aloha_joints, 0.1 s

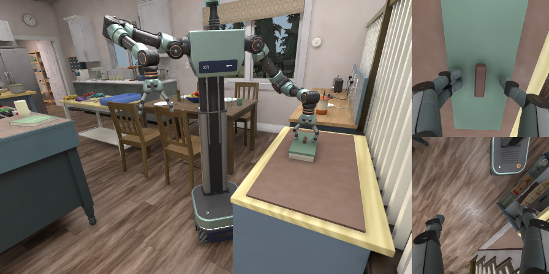R joints -19 111 130 -86 62 133, 363 -369 309, 0 0 -100, 0 100 0, 126, tips 0 -75 146, 12 74 147, -12 74 147. L joints -8 39 98 38 -88 55, 386 432 72, 1 0 -100, -64 -77 -1, 66, tips 0 42 145, 12 -40 146, -12 -40 146. Torso joints 841. Base. Camera 1356 -297 534, -92 15 -36, 18 98 -5
[-0.131, 0.678, 1.703, 0.669, -1.534, 0.956, 0.52, 0.000, 0.042, 0.145, 0.012, -0.040, 0.146, -0.012, -0.040, 0.146, -0.334, 1.944, 2.269, -1.509, 1.078, 2.317, 1.00, 0.000, -0.075, 0.146, 0.012, 0.074, 0.147, -0.012, 0.074, 0.147, 0.841, 0.000, 0.000, 0.000]

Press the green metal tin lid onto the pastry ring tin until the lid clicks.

[-0.148, 0.747, 1.787, 0.740, -1.577, 1.019, 0.33, 0.000, 0.024, 0.142, 0.012, -0.026, 0.145, -0.012, -0.026, 0.145, -0.332, 1.941, 2.270, -1.511, 1.082, 2.317, 1.00, 0.000, -0.075, 0.146, 0.012, 0.074, 0.147, -0.012, 0.074, 0.147, 0.841, 0.000, 0.000, 0.000]
